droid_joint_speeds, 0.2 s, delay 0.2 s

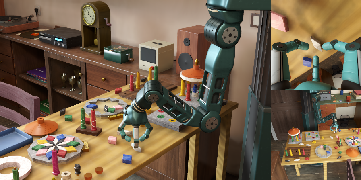R joints -21 1 130 -28 -98 -147, 390 62 871, 0 0 -100, -91 42 0, 39, tips 0 -28 137, 24 14 137, -24 14 136. Torso joints 666. Base. Camera 326 1380 1615, 4 -93 -37, -100 -5 0

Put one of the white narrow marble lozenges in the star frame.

[0.00, -0.07, -0.13, 0.00, 0.20, 0.07, 0.78, 0.000, -0.005, 0.001, 0.006, 0.005, 0.001, -0.006, 0.005, 0.001, 0.000, 0.000, 0.000, 0.00]
